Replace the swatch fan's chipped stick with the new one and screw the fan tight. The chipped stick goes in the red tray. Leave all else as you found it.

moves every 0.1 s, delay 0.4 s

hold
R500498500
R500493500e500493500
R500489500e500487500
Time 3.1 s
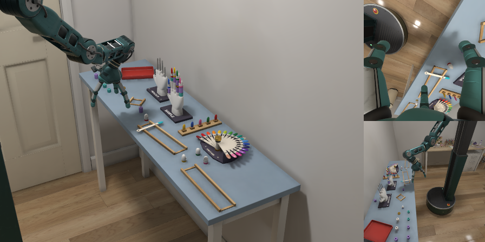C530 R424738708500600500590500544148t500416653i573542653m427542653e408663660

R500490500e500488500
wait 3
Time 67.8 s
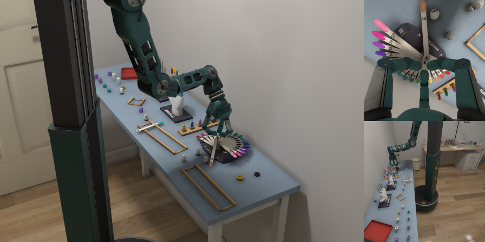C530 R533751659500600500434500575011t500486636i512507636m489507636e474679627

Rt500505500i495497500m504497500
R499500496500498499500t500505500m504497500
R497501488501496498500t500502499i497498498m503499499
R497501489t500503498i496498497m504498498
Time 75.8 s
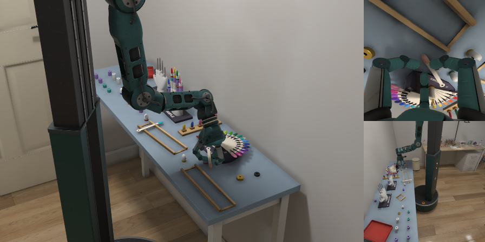C530 R525763632500600504447497585024t500480637i518510637m482510636e462683613

R500508500
R499507499
R500505500
R500503500
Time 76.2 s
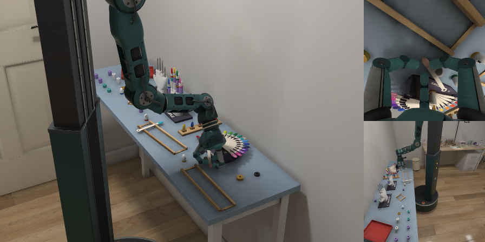C530 R526767632500600504447497585024t500480637i518510637m482510636e464683614

R500502500
hold
hold
Rt500503500i497498500m502499500
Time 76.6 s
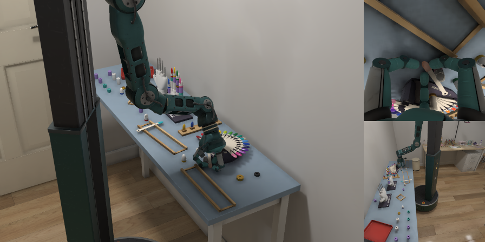C530 R526770632500600505447496585024t500480637i518510637m482510636e465682615

Rt500505500i495497500m504498500
hold
Rt500504500i495497500m504498500
Rt500504501i500500499m501500500
Rt500499500i498499499m501499499
Ri498499498
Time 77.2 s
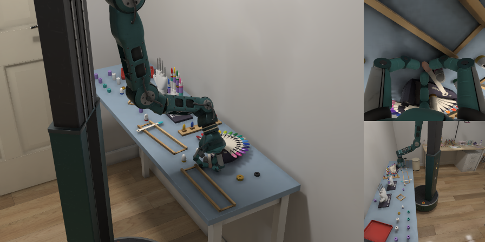C530 R526771632500600505447496585020t500482636i516509637m484509636e465682615

Rt500498499m501499499
hold
hold
hold
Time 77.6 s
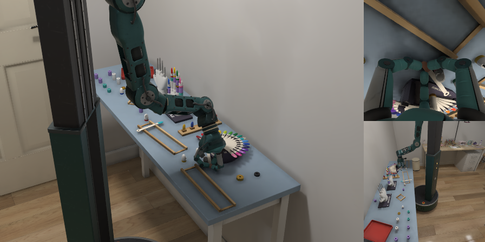C530 R525770632500600505447496585014t500486637i514508636m485508637e465682615

hold
hold
hold
hold
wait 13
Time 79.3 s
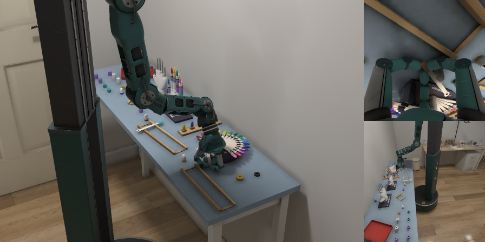C530 R525771632500600505447496585015t500484636i513508636m486508636e465682615

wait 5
R500498500
R500496500
R500493500
R500492500
R500491500
R499492500
R500495500
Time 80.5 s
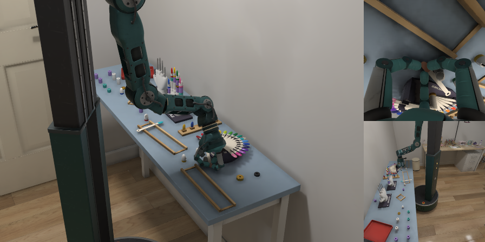C530 R526769632500600505447496585015t500484636i513508636m486508636e465683615

hold
hold
hold
R502494496
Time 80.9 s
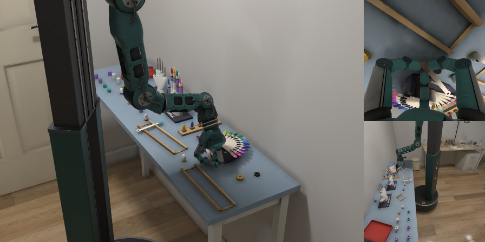C530 R525766632500600505447496585015t500484636i513508636m486508636e463683614

R505490490
R508492481500499500500
R511497475500497500500
R512500472
R512501471499497500500
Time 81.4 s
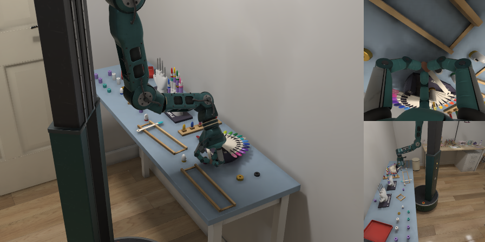C530 R526765632500600505447496585015t500484636i513508636m486508636e463683614

R513501472499496500500
R515501473499495500500
R518501475498494499500
R519502476498492499500
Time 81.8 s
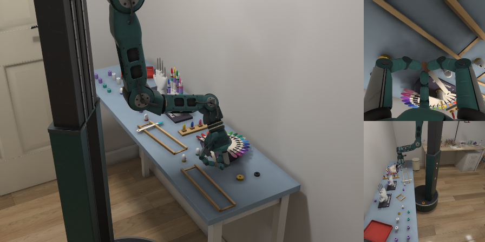C530 R530763622499600505445496583015t500484636i513508636m486508636e462683612

R519502477498491499500
R520502477497490499500
R520503477497490499500
R519504479498491499500
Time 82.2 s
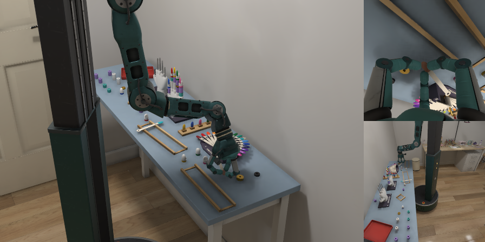C530 R537763610499600504439497579015t500484636i513508636m486508636e466683612

R514508485499494499500
R508512491499496500500
R503511496
R501508499
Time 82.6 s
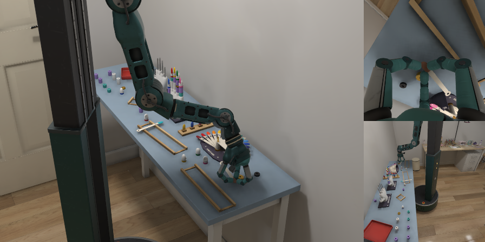C530 R546765600500600500428500569015t500484636i513508636m486508636e473682610

R500505500
R500503500
Rt500499500i501500500m499500500
Rt500497500i503502500m498501500
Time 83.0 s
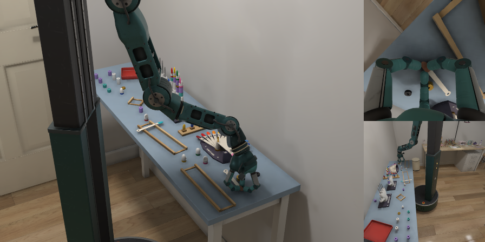C530 R551769595500600499423500564015t500484636i513508636m486508636e479680609

Rt500496500i505503500m496502500
hold
Rt500498501
hold
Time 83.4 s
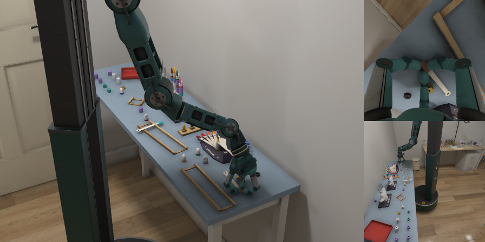C530 R550770595500600499423501564015t500484636i513508636m486508636e480680609

hold
R500498500
R500495500
R500492500
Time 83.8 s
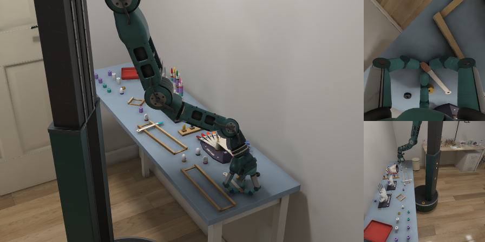C530 R550770595500600499423501564025t500480637i518510636m482510636e480680609

R499490502t500502499i498499500m502499500
R494488511500497500500i499499500m501499500
R489487523500493500500
R484491531500484500500
R482497535501475500500
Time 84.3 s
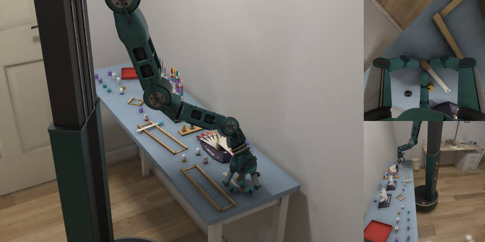C530 R551768595500600499423501564025t500479637i518510636m482510636e478680609

R483500536501470500500
R484501535501470500500
R487502528501476501500
R491502520501483501500
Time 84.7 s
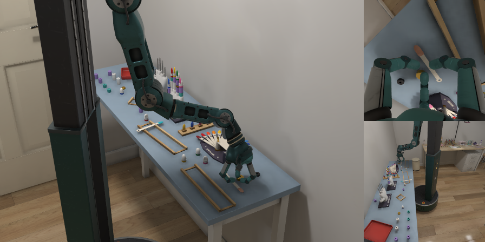C530 R546764604500600499416501554022t500481636i517510636m483510636e470682611

R496501511501491500500
hold
R500500500
hold
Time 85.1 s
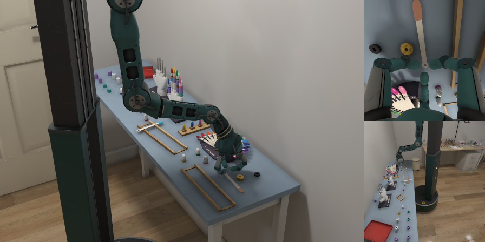C530 R539764618500600499401500515022t500481636i517510636m483510636e460683611

hold
hold
R500499500e498505500
Re497509499
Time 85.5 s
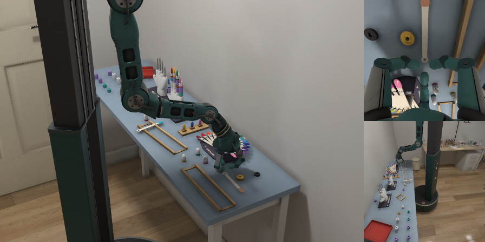C530 R538764621500600500400500507022t500481636i517510636m483510636e459683611

Re496512499
Re496513499
Re496516499
Re496518499
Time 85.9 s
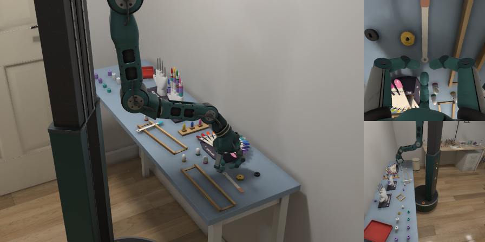C530 R538764621500600500400500507022t500481636i517510636m483510636e459684610

Re496520499
Re497521499
Re498521500
Re499520500
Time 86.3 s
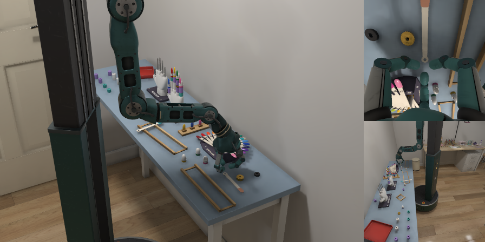C530 R538764621500600500400500507022t500481636i517510636m483510636e457690610

Re499520500
Re500520500
Re500520500
Re501518500
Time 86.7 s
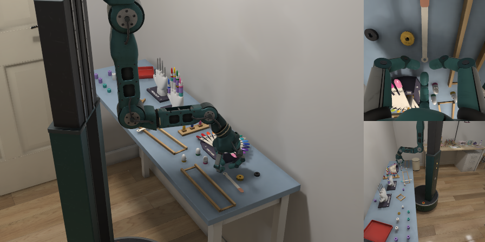C530 R538764621500600500400500507022t500481636i517510636m483510636e455698610

Re501515500
Re502511500
R500501500e502508500
Re501505500
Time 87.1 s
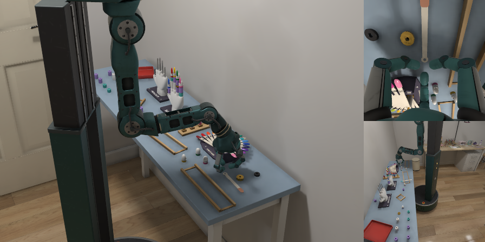C530 R538764621500600500400500507022t500481636i517510636m483510636e455707610

hold
hold
hold
R500508499500499500500
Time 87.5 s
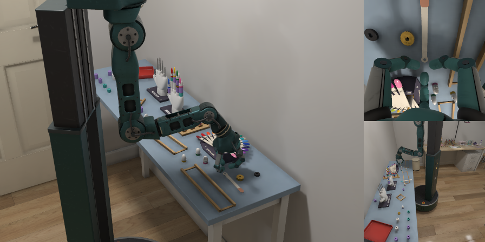C530 R538764621500600500400500507022t500481636i517510636m483510636e455712610

R500514499
R500515499
R500511499
R500508500
R500506500
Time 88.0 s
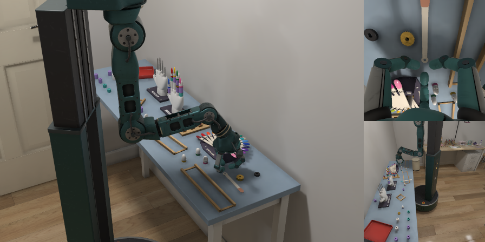C530 R538765621500600500400500507022t500481636i517510636m483510636e455713610

R500503500
hold
Ri499500500
hold
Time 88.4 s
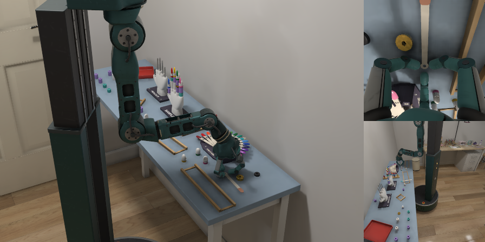C530 R538770620500600500400500507022t500481636i517510636m483510636e455713610

hold
Rt500501500
Rm501500500
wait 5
R500500500
hold
hold
Ri499500500
hold
hold
R500499500
Rt500501500m501499500
Rt500504501i496498501m504498501
hold
Rt500504500m504498500
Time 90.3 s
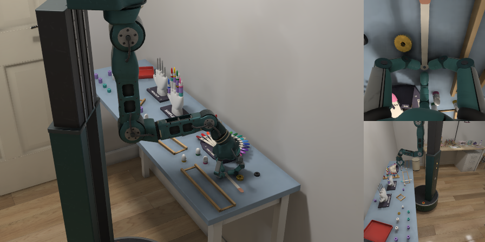C530 R538771620500600500400500507020t500482636i516509636m484509636e455713610

Rt500504500i495497500m505497500
Rt500500499i499500500m505497500
Rt500501499i498499499m501500500
Rt500502498i497498497m501499498
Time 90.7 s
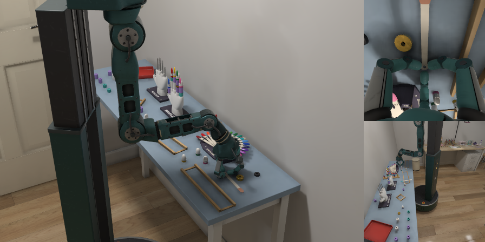C530 R538771620500600500400500507014t500485637i513508637m486508637e455713610

R500498500
R500495500
R500491500
R500489500
